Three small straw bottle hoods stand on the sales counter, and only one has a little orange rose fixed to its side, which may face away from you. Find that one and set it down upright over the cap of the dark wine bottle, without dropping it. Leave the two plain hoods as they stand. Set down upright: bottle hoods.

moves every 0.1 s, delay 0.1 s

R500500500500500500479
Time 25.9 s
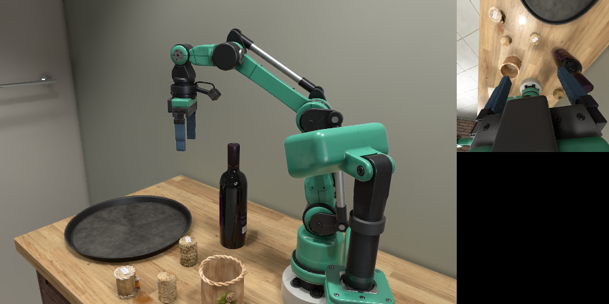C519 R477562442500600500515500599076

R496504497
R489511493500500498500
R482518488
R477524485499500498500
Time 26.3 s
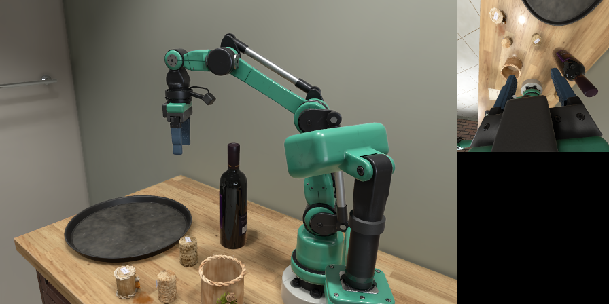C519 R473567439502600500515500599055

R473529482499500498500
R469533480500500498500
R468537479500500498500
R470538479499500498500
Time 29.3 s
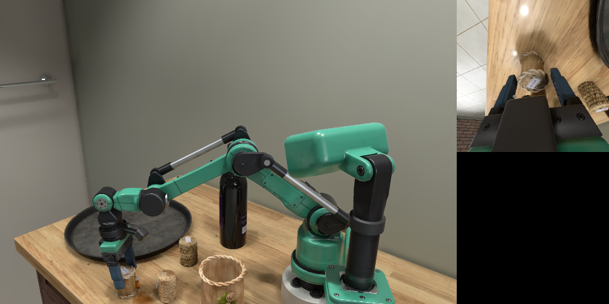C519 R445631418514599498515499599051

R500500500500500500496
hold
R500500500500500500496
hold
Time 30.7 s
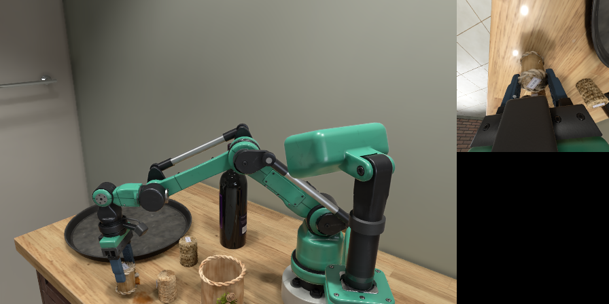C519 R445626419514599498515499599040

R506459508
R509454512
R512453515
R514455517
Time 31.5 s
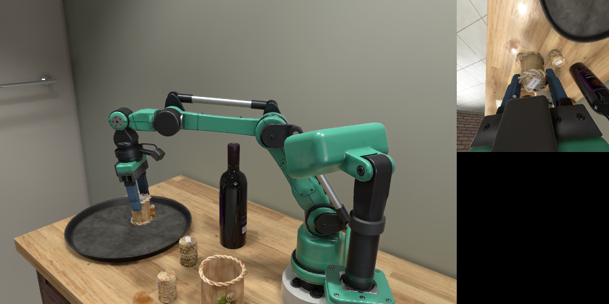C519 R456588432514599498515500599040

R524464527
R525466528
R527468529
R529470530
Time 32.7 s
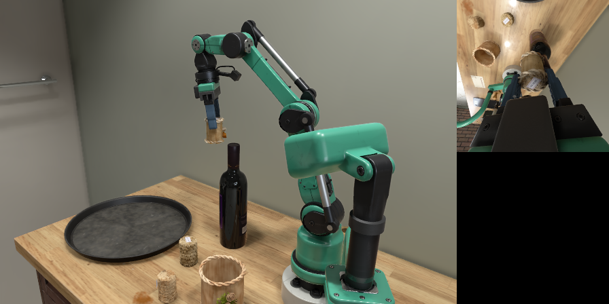C519 R495557465514599498515500599040

R507502503
hold
R500500500
hold
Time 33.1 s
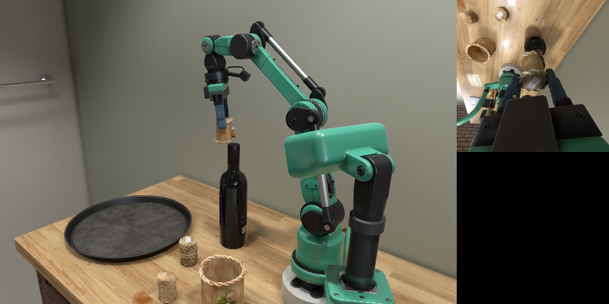C519 R498558466514599498515499599040

R501500500
R507501502
R512501504
R513502504
R511503503
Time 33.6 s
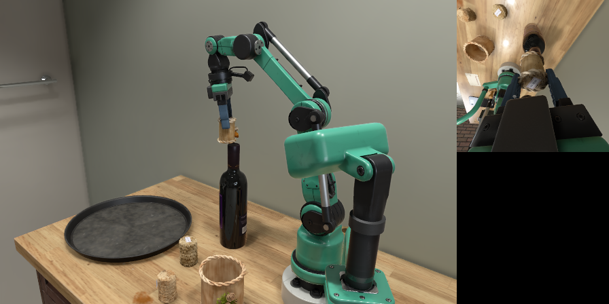C519 R501558467514599498515499599040

R507503502
R503503502
R501503501
R500503500
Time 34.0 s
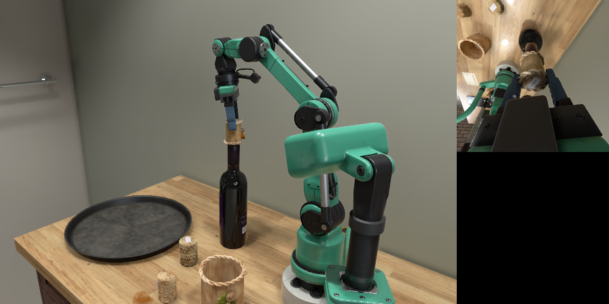C519 R504560468514599498515499599040

R500503500
R500503500
R500502500
hold
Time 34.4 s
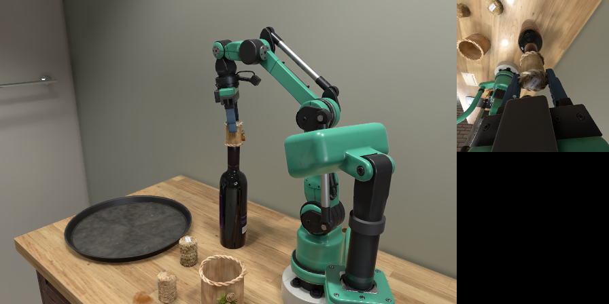C519 R504561468514599498515499599040

hold
R500505500
R500510500
R500513500
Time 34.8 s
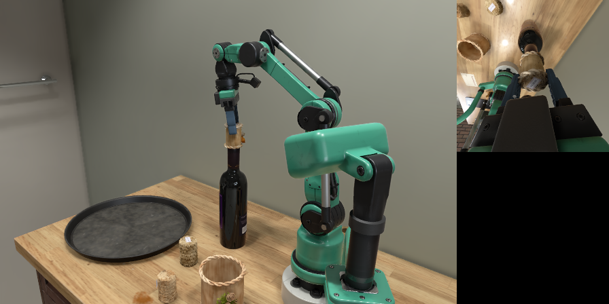C519 R504563468514599498515499599040

R500515500
R500516500
R500515500
R500514500
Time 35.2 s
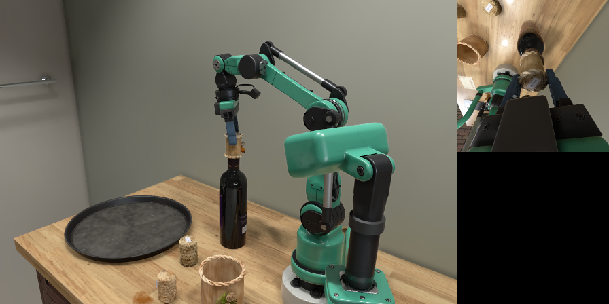C519 R504570468514599498515499599040

R500511500
R500508500
R500505500
hold
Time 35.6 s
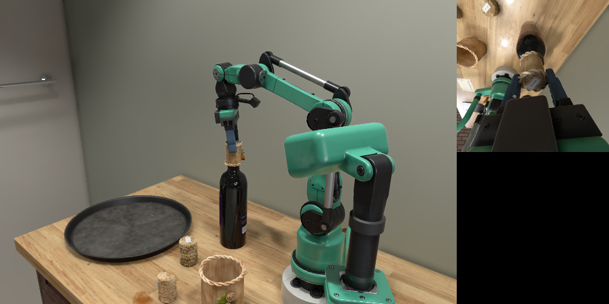C519 R504574468514599498515499599040

R500501500
hold
hold
R500500500
hold
hold
hold
R500500500500500500521
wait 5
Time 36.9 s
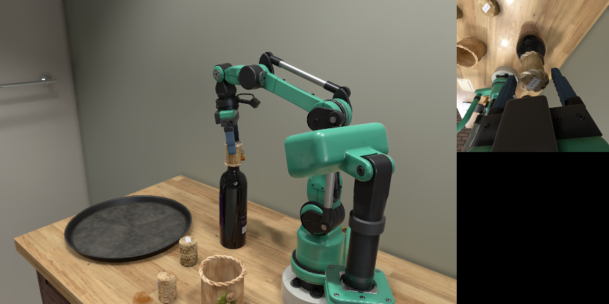C519 R504574468514599498515499599061

R499497500
R498489499
R495479498
R491469495
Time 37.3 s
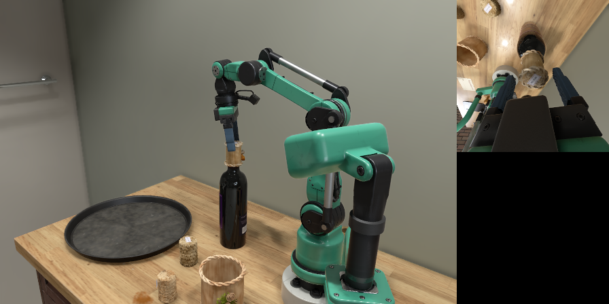C519 R503569468514599498515499599061

R489467491
R488470489
R489477490
R495489495
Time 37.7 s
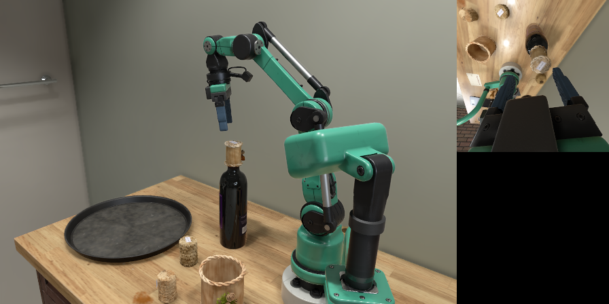C519 R498556464514599498515499599061

R499497499
hold
hold
hold
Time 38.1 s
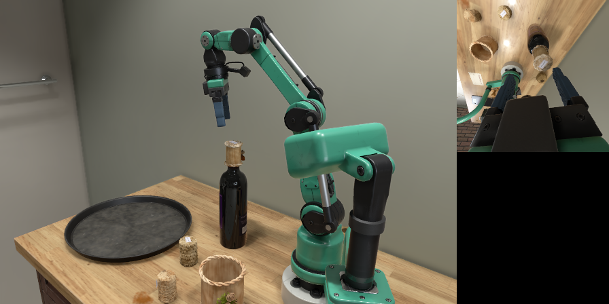C519 R498555464514599498515499599061

hold
hold
hold
hold
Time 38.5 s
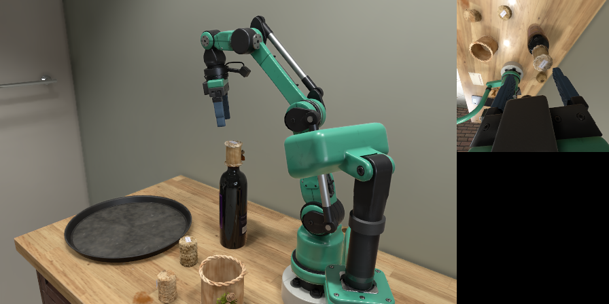C519 R498555464514599498515499599061

hold
hold
hold
hold
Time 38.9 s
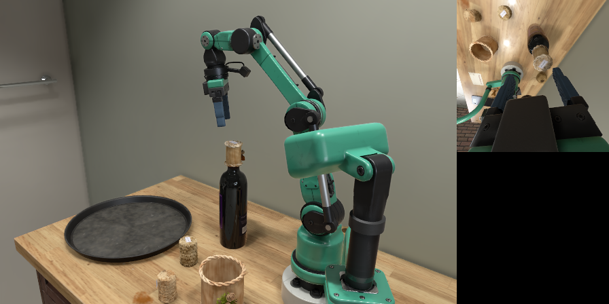C519 R498555464514599498515499599061

done
